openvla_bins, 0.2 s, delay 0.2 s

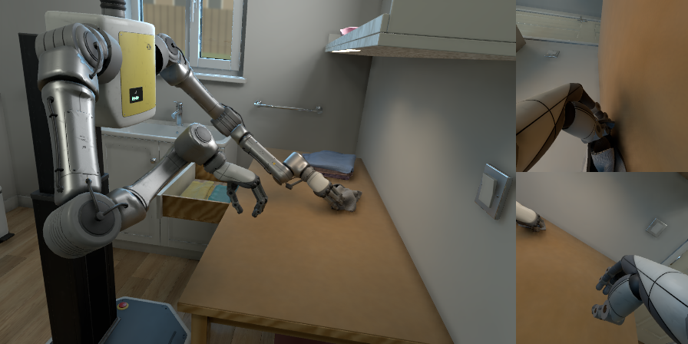R -28 99 953, 11 91 40, 98 -4 -17, 28, tips 15 29 134, 25 73 136, 6 73 135, -12 73 131. L 305 128 1338, 72 65 23, -17 -15 97, 0, tips 17 -42 135, 26 -54 136, 3 -51 135, -12 -51 131. Base. Camera 1363, 8 -94 -33

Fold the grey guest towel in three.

129 127 126 132 128 128 91 128 124 128 128 133 128 128 132 128 128 133 128 127 123 125 125 124 129 0 128 128 128 128 128 128 128 128 128 128 128 128 128 128 128
